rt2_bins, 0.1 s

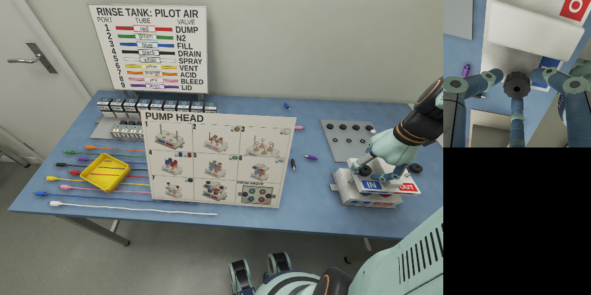R 247 -265 137, 1 0 -100, -87 49 -1, 41, tips 0 -29 147, 25 14 147, -24 14 146. Base. Head -10 53. Camera 48 197 610, 59 -11 -80, -17 -98 0

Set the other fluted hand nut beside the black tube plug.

0 128 128 128 128 128 128 181 128 128 128 128 128 128 128 128 128 128 128 128 128 128
